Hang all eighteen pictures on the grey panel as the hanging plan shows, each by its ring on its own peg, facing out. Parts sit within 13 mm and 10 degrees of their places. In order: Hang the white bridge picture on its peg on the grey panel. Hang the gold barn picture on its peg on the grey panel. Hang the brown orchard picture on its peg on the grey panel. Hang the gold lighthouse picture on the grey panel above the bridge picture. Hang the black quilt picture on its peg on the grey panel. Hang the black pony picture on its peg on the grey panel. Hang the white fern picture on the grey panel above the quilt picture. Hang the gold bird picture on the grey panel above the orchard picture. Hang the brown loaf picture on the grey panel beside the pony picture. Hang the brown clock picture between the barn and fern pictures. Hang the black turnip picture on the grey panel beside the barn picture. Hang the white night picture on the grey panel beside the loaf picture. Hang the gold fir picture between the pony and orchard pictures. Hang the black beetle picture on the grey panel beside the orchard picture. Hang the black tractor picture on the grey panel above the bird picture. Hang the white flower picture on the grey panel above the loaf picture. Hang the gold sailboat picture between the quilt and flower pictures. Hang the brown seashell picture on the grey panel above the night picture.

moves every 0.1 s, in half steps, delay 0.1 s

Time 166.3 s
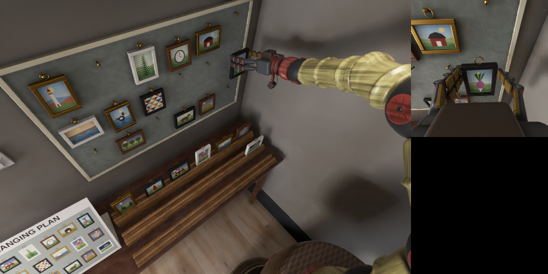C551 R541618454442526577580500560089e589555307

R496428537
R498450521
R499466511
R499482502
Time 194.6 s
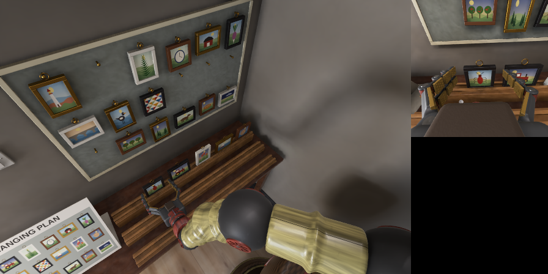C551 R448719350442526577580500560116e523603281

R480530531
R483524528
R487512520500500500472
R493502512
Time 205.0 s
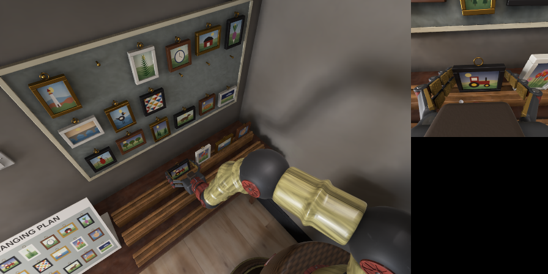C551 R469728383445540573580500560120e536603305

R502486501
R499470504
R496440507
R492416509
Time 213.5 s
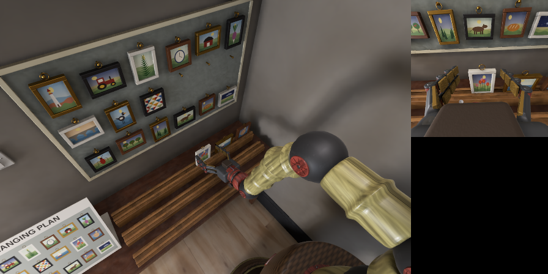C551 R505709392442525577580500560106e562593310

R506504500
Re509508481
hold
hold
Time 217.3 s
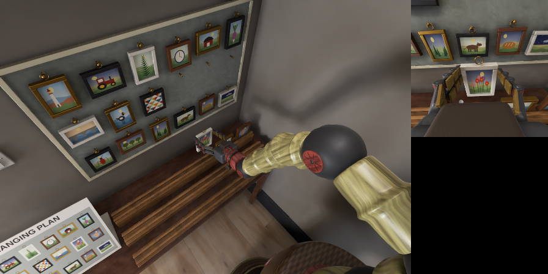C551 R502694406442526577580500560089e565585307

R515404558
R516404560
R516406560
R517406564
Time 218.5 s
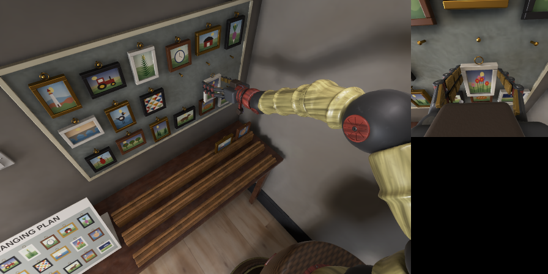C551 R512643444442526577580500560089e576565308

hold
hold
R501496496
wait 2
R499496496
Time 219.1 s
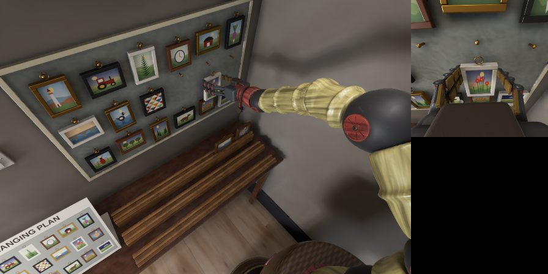C551 R512642444442526577580500560089e576564308

R498496494
hold
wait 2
R498486501
R495474504
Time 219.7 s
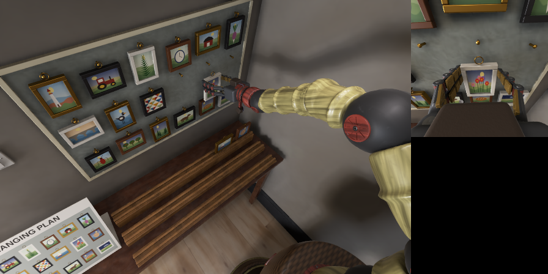C551 R512642444442526577580500560089e576564308

R492462507
R492460509
R490466509
R489478512
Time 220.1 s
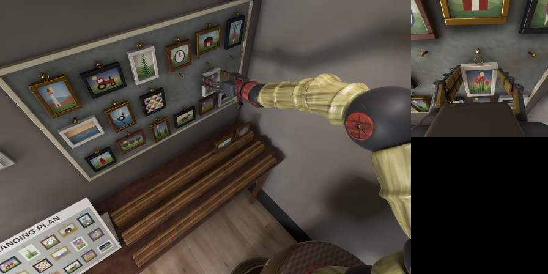C551 R510636446442526577580500560089e576562307

R488490514
R488494516
R491498511
R493500506
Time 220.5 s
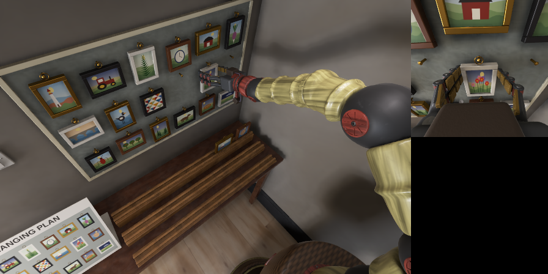C551 R507634449442526577580500560089e575563309

R496502501
R499502498
R501500498
hold
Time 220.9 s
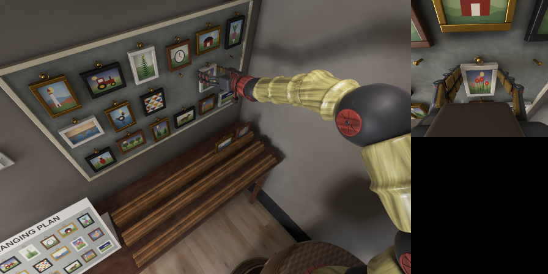C551 R506635451442526577580500560089e574564310

hold
hold
R499496496500500500512
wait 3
R501496498
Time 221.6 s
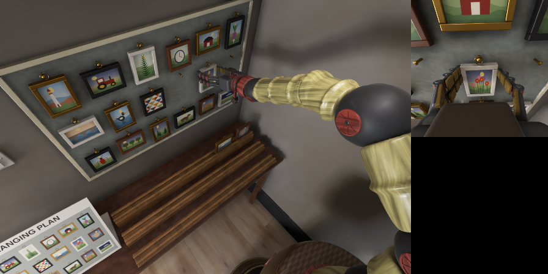C551 R506635451442526577580500560091e574564311

hold
hold
hold
R504496493
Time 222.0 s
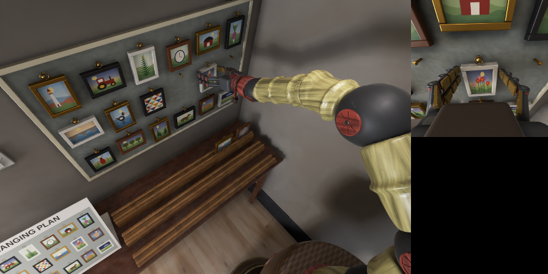C551 R506635451442526577580500560101e574564311

R511496482
R523498466
R536502447
R546518436
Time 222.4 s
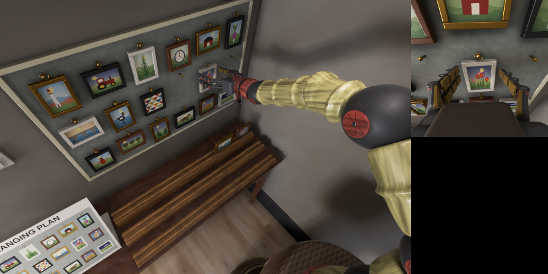C551 R510636446442526577580500560101e575563308

R551544433
R548572438500498500531
R542586446
R536594454
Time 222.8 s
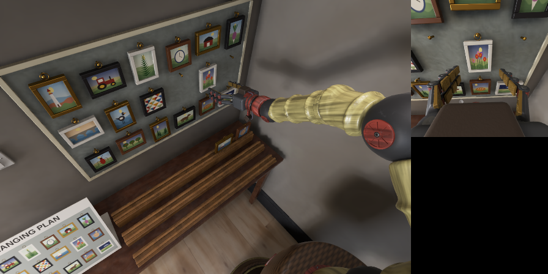C551 R520647433442526577580500560101e580561302

R534594459
R530598462
R529598464
R526602467
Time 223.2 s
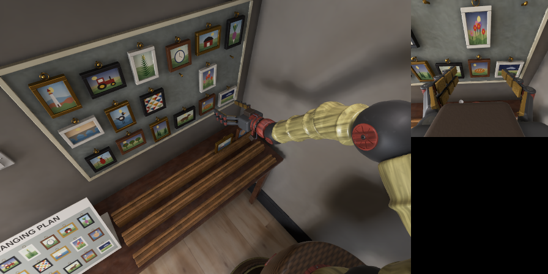C551 R527668425442526577580500560116e581568305

R525602472
R522604475
R520602477
R517604478
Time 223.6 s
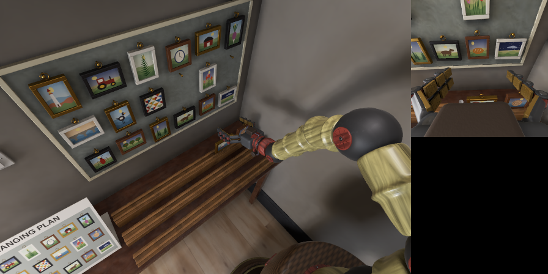C551 R532691420441526577580500561132e582580314

R516602483
R512596486
R508580491
R504560493
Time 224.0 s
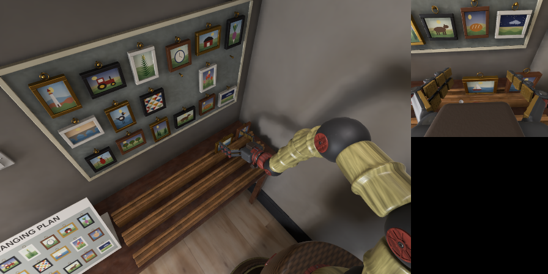C551 R535710417441526577580500561132e582597323

R503536495
R501518498
hold
hold
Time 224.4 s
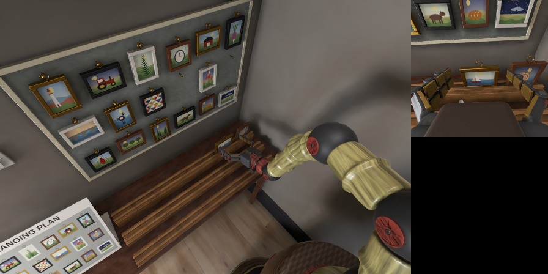C551 R535720417442526577580500560132e582605327

hold
R495506504
R489518512
R481530520
R475532528
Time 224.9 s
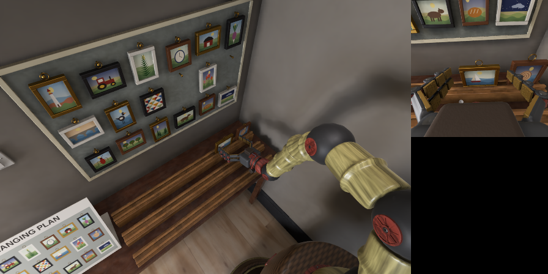C551 R534723418442526577580500560132e581607328

R478524525
R484512517502502499476
R490502509
R495496504
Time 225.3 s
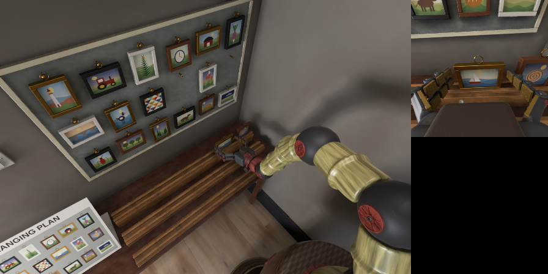C551 R530729424442526577580500560132e578614332

hold
hold
hold
hold
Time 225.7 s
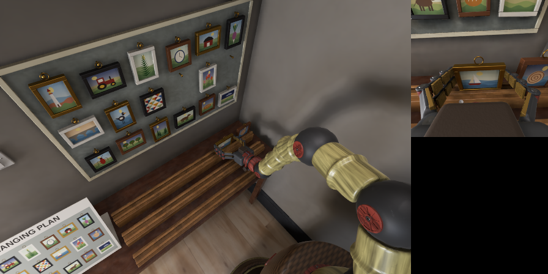C551 R529729425442525578580500560119e577615332

hold
hold
R499486498
R499472498
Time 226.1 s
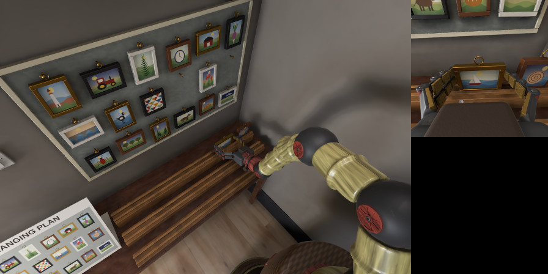C551 R529729425442525578580500560119e577615332

R498446499
R495424497
R485406498
R472400498
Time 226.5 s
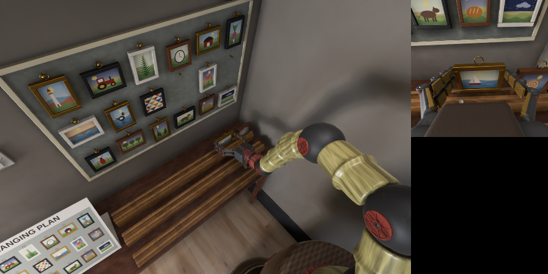C551 R529722425442525578580500560119e578606329

R460398499
R454400499
R449402498500498500500
R448402499
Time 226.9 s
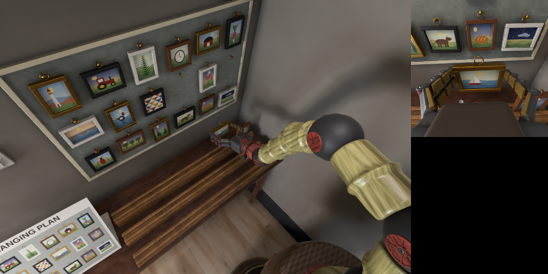C551 R522699425442526578580500560119e575590321

R446406500
R441406499
R441408497
R439408497
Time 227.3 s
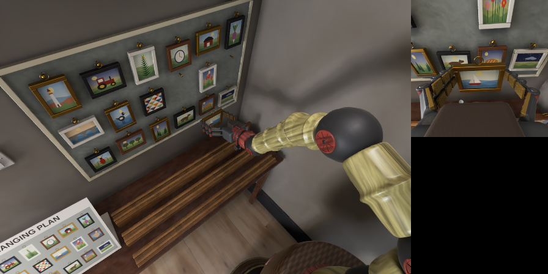C551 R510679425442526577580500560119e571578312

R439410497
R437410498
R437412498
R439416499
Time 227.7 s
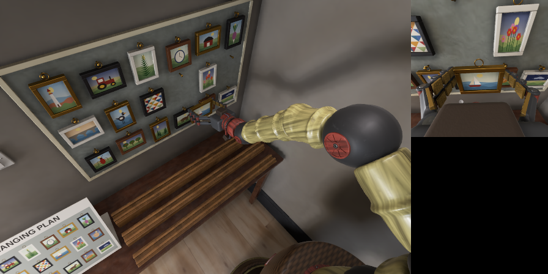C551 R496661424442526577580500560119e568569304

R448426499
R460442497
R474458497
R485472498
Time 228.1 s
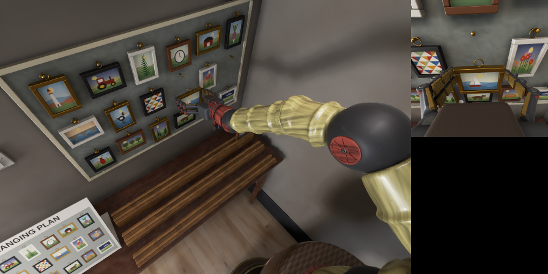C551 R485646424442526577580500560119e566564299

R494484500
hold
hold
hold
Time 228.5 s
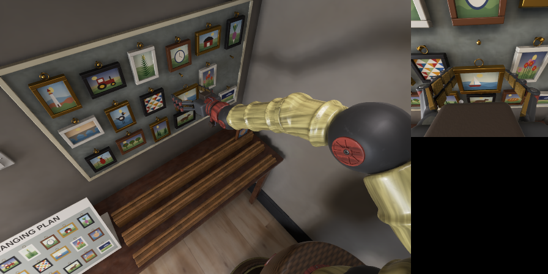C551 R482643424442526577580500560119e565563298

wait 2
R504496499
R504496501
hold
R504496499
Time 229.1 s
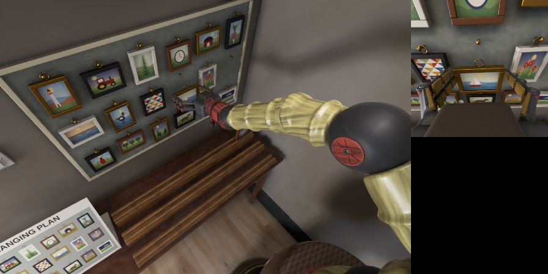C551 R482643424442526577580500560119e565563298

hold
R501494498
R501484502
R497472505
R496460507
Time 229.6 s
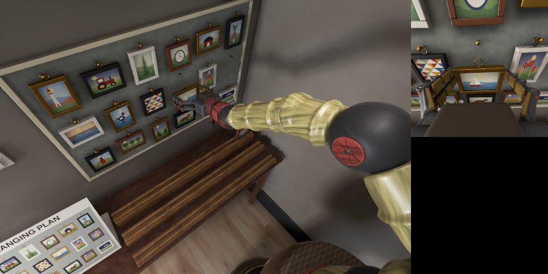C551 R482643424442526577580500560119e565562298

R495454510
R493460511
R493474511
R489488514
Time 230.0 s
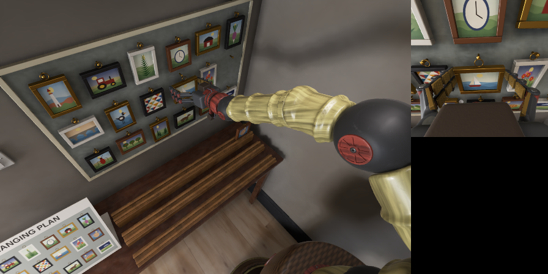C551 R481634427442526577580500560119e566560297

R489494518
R492502515
R494502508
R499500502
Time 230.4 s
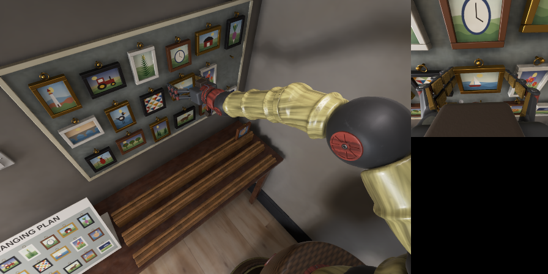C551 R478634430442526577580500560119e564561299

R502502499
hold
hold
hold
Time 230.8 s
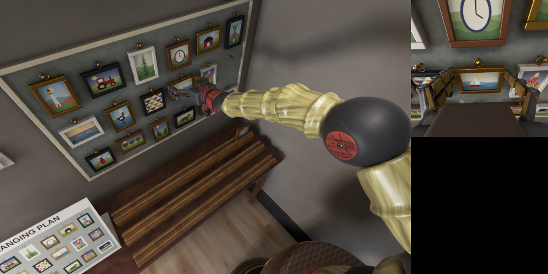C551 R478635431442526577580500560119e563562300

R501498498500500500512
hold
hold
hold
hold
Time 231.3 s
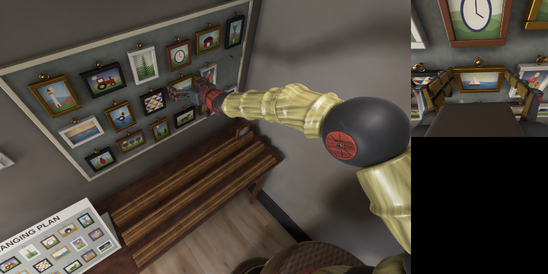C551 R478635431442526577580500560126e563562300

hold
R507496494
R514496483
R528496467
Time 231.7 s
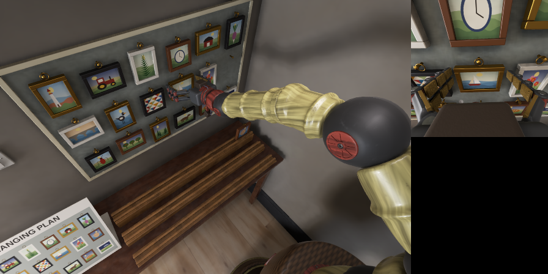C551 R478635431442526577580500560131e564562300

R545498449
R564510441
R580530447
R589550461500500500485
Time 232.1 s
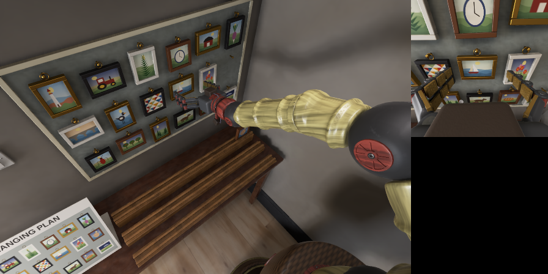C551 R489637420442525577580500560131e569558293

R590564479
R588572493
R586576502
R584576508
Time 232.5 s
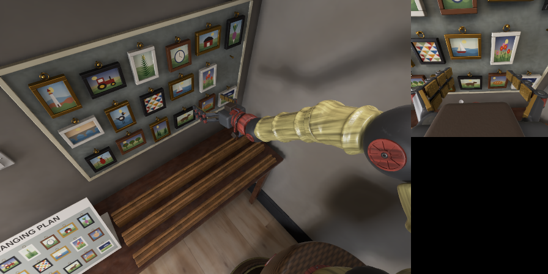C551 R507651416441526577580500561127e575559293

R583574511500502500500
R579578514
R577578519
R576578523
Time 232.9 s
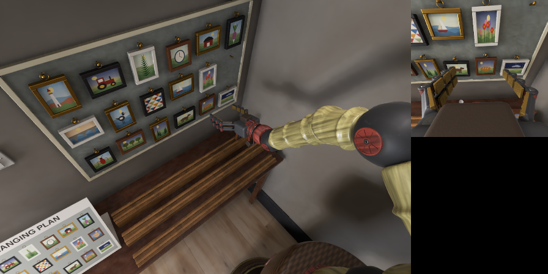C551 R522666418442526577580500560116e579566302

R576580523
R574578524
R572580524
R571580527
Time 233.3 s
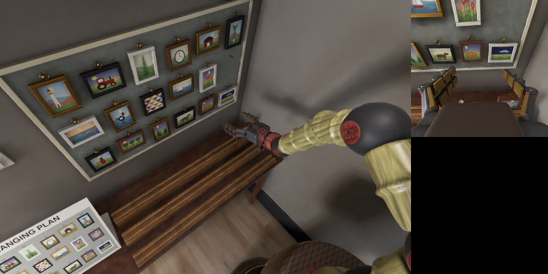C551 R540686425442526577580500560116e585578315

R569580528
R567578530
R567578530
R560572528
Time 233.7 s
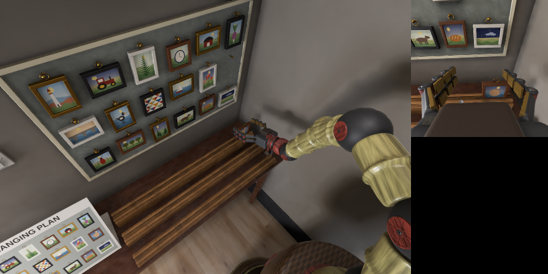C551 R553701431442526577580500560116e593592327

R552562522
R539544518
R526526509
R514510504
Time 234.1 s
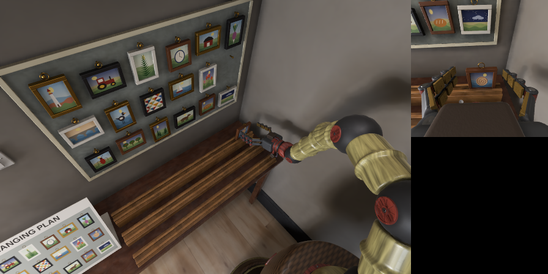C551 R565716437442526577580500560116e600606334

R504502499
hold
hold
hold
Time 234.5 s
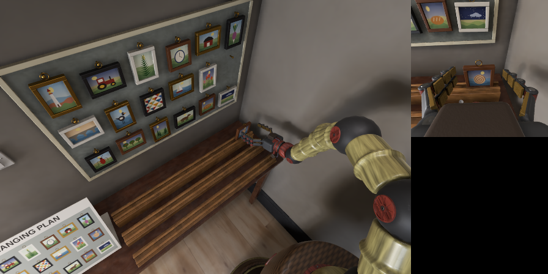C551 R566718438442526577580500560116e601608335

hold
hold
R497494497
hold
Re498520480
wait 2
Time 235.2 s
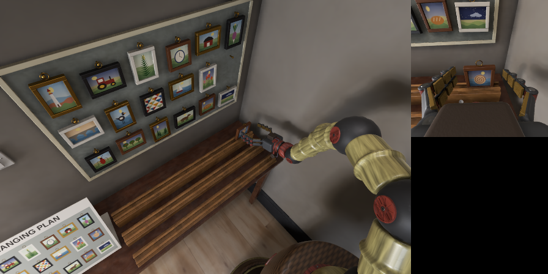C551 R566718438442526577580500560116e601608334

R495506506
R489518512
R480526523
R477528528
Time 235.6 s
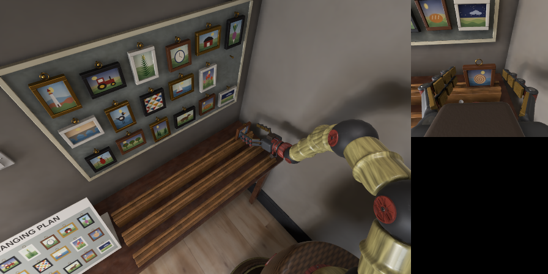C551 R564720439442526577580500560116e600611335

R480522525500500500500
R484512517500500500472
R491500511
R495498504
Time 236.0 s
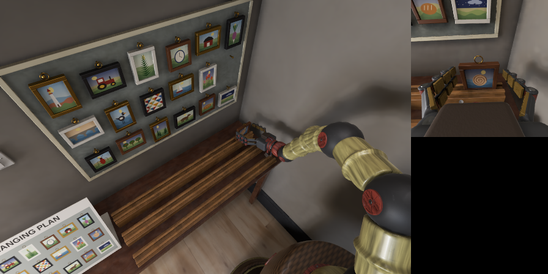C551 R560725445442526577580500560116e598617338

hold
hold
hold
hold
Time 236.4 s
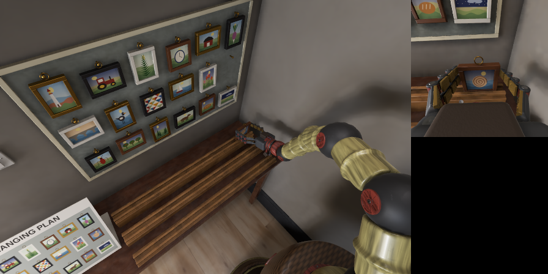C551 R559725446442526577580500560100e597618339

hold
hold
R499484498
R499468498
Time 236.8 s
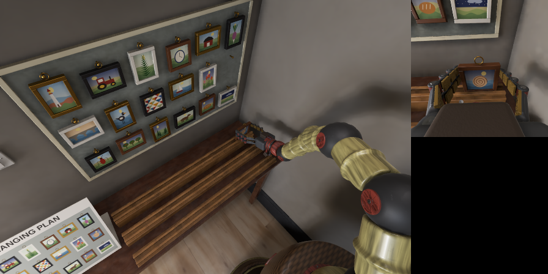C551 R559725446442526577580500560099e597618339

R498438499e496464478
R496414501e495450470
R492394507
R484384515
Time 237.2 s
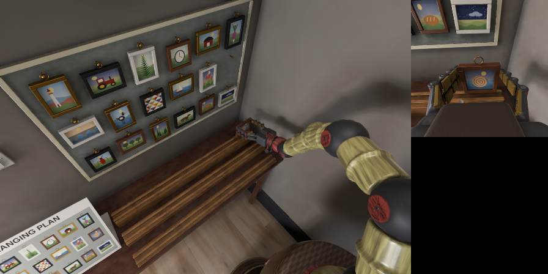C551 R559715446442526577580500560099e597610334

R477390521
R473386527
R469388528
R469388528
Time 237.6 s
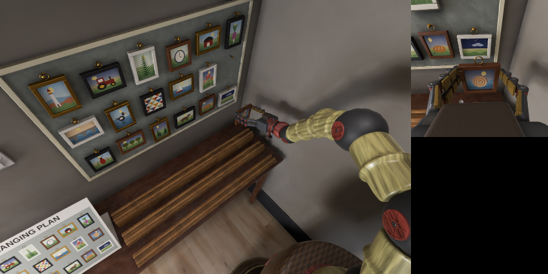C551 R555692450442526577580500560099e594594329

R467390531
R465392531
R464394532
R464396532
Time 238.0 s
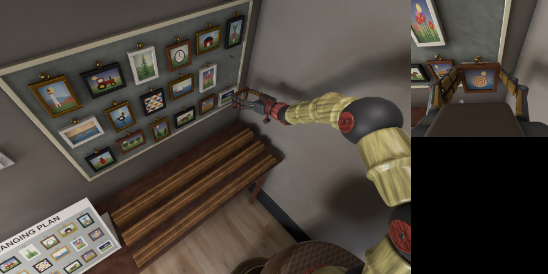C551 R548669457442526577580500560099e591582325

R467408529
R474424524
R482446516
R488466508
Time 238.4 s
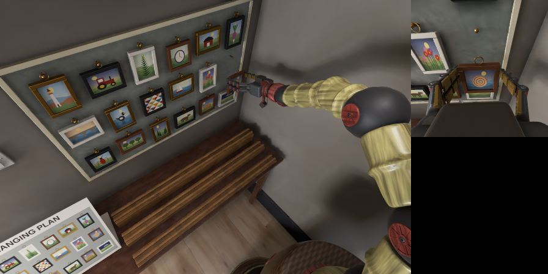C551 R541651464442526577580500560099e588575323

R494482502
hold
hold
hold
R498486499
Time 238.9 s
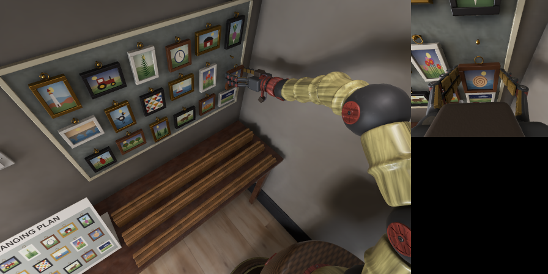C551 R539647466442526577580500560099e587573323

R494474502
R491464505
R492460507
R490466509
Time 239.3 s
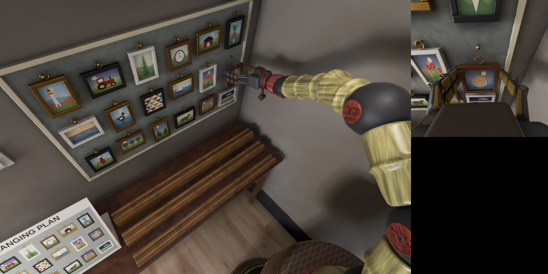C551 R538643467442526577580500560099e587572323

R489476512
R488486514
R486494515
R488498510
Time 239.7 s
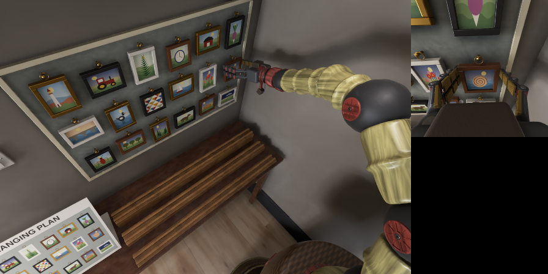C551 R536638470442526577580500560099e586571324

R492500507
R496502501
R499502498
hold
